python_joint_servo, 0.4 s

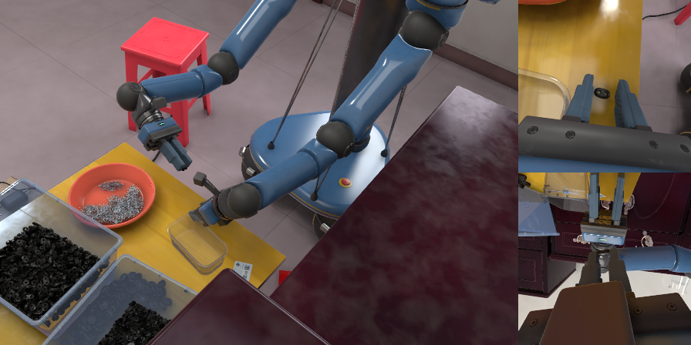R joints 2 45 61 71 -94 88, 689 -29 664, 5 94 -33, -96 -4 -27, 15. L joints -3 48 50 40 -94 99, 697 44 545, 1 -64 -77, -100 -3 1, 31. Torso joints 258. Camera 1203 610 1522, -54 -42 -73, -68 73 9
right.servo_j([0.038, 0.778, 1.062, 1.240, -1.641, 1.538])
right.gripper.move(0.015)
left.servo_j([-0.046, 0.843, 0.871, 0.695, -1.639, 1.728])
left.gripper.move(0.031)
torso.move(0.258)

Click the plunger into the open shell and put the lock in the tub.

right.servo_j([0.049, 0.786, 1.047, 1.305, -1.641, 1.472])
right.gripper.move(0.010)
left.servo_j([-0.050, 0.842, 0.838, 0.693, -1.610, 1.709])
